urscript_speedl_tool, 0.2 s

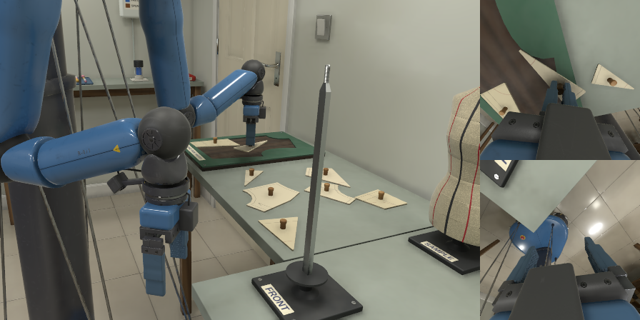R -102 383 576, 0 100 0, -19 0 -98, 94. L 48 382 1316, 1 100 0, -7 0 -100, 14. Base. Camera 456, 1 32 95, 100 -3 0

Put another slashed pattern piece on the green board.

speedl(in_tool([0.000, 0.000, 0.000, 0.00, 0.00, 0.00]), a=5) # right
rq_move(0) # right
speedl(in_tool([-0.191, -0.120, 0.001, 0.01, 0.00, 0.65]), a=5) # left
rq_move(255) # left
set_base([0.000, 0.000, 0.00])
